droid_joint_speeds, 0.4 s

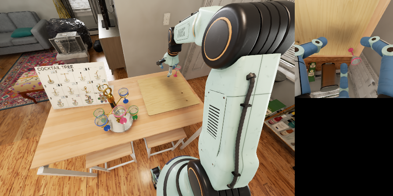R joints 10 22 89 -2 48 8, 576 -112 1103, 25 -9 -96, 92 -28 27, 74, tips 0 -45 146, 39 23 146, -39 23 146. Torso joints 304. Base. Head -16 52. Camera 42 189 1550, 59 -17 -79, -27 -96 0

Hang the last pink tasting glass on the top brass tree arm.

[0.30, 0.61, -0.81, 0.15, 0.11, -0.32, 0.47, 0.000, 0.000, 0.000, 0.000, 0.000, 0.000, 0.000, 0.000, 0.000, 0.000, 0.000, 0.000, 0.000, 0.00, 0.00]
